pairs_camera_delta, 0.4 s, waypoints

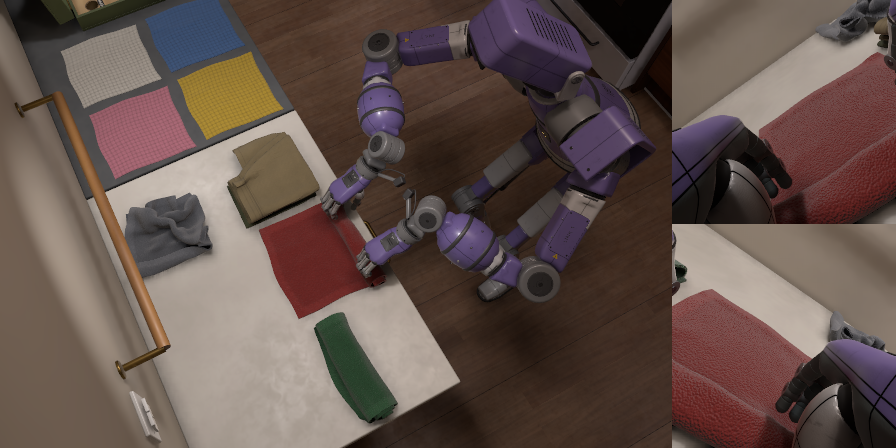R 21 -36 1750, -8 51 86, -88 36 -30, 42, tips 15 19 124, 21 75 125, 4 75 125, -12 76 121. L 96 91 1689, -11 46 88, 88 -36 30, 43, tips 15 -18 124, 21 -76 125, 4 -75 125, -12 -76 122. Base. Camera 2415, 0 -44 -90

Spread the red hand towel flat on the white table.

R: position x=+11 y=+4 z=+22 rotation rx=-1.0 ry=-1.6 rz=+0.7 grip=-1 thumb thumb_x=-1 thumb_y=+0 thumb_z=+0 index index_x=+0 index_y=+0 index_z=+0 middle middle_x=+0 middle_y=+1 middle_z=+0 ring ring_x=+0 ring_y=-1 ring_z=+1 | L: position x=+11 y=+4 z=+22 rotation rx=-0.6 ry=-1.3 rz=+0.6 thumb thumb_x=+0 thumb_y=+0 thumb_z=+0 index index_x=+0 index_y=+0 index_z=+0 middle middle_x=+0 middle_y=-1 middle_z=+0 ring ring_x=+0 ring_y=+0 ring_z=+0
